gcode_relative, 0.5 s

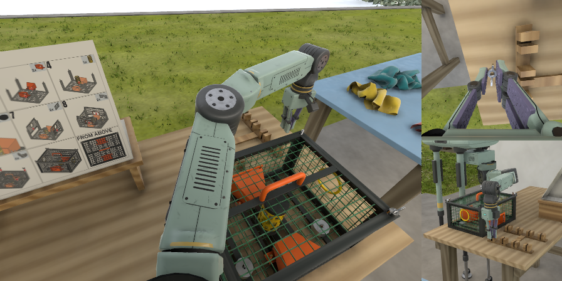R 639 -530 76, 0 -1 -100, 13 99 -1, 14. Base. Head -24 44. Camera 231 -34 551, 66 -29 -69, -41 -91 0

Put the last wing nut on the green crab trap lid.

G91 G1 X-59.7 Y47.6 Z103.7 A0.0 B-0.1 C22.6 S0.3
